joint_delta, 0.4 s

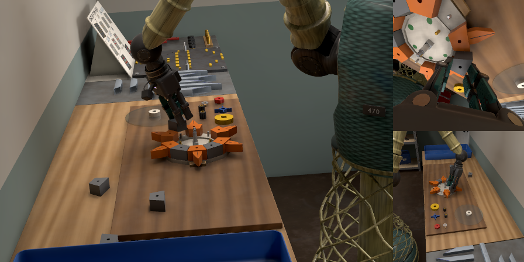R joints 147 -1 -49 128 19 -53 -41, 372 -518 101, -35 15 -92, -38 -92 0, 34. Torso joints 553. Camera 1712 524 704, -75 -55 -36, -57 82 -6

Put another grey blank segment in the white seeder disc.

R496503507504505511502466
